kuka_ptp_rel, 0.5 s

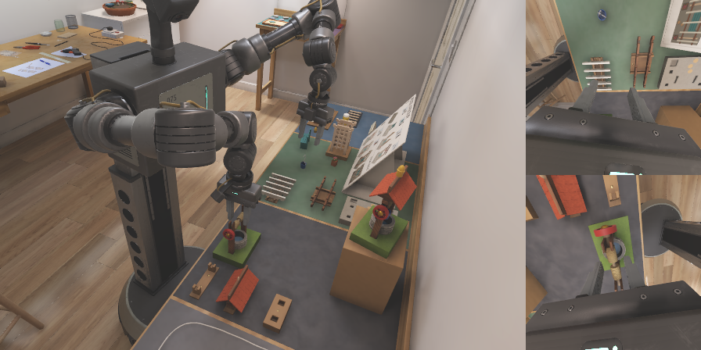R joints 111 12 -109 128 -66 8 104, 388 -94 127, 0 -1 -100, -98 -18 0, 37. L joints 133 48 -125 133 -65 22 -104, 397 293 208, -3 -11 -99, 99 -10 -1, 54. Torso joints 742. Base. Camera 809 -685 823, -41 69 -60, 83 55 6

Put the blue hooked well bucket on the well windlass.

R: PTP_REL {A1 8.84, A2 9.72, A3 -0.01, A4 -1.75, A5 -1.85, A6 10.25, A7 -26.08}
L: PTP_REL {A1 -7.65, A2 20.91, A3 -4.02, A4 -5.55, A5 -3.42, A6 -2.11, A7 -33.74}
L: GRIP(43.6)
